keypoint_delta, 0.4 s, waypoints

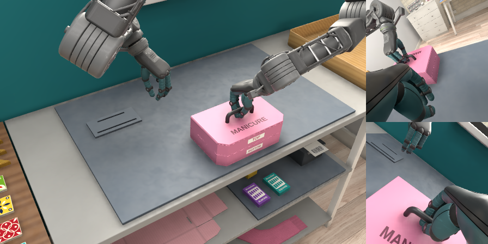R 169 694 867, 1 100 1, -55 0 84, 0, tips 14 45 122, 23 51 123, 6 52 124, -10 44 55. L -80 674 940, 0 100 0, -90 0 44, 8, tips 16 -35 124, 24 -58 126, 7 -58 126, -10 -41 66. Base. Camera 1560, 0 64 77, 100 0 0

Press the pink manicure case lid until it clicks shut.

R500490501501499501501499501t503513495i499496498m500495498r500500500 L499499500496500502505500498t500500500i500500500m500500500r500500499 B500500500
